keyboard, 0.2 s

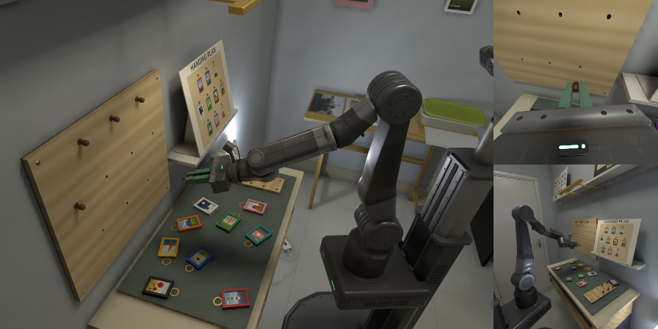R -128 661 824, -95 31 10, 8 -10 99, 11. Base. Camera 953, 3 59 81, 100 -6 0

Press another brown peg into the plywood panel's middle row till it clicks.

> a25 r21 s34 e2 j5 x11
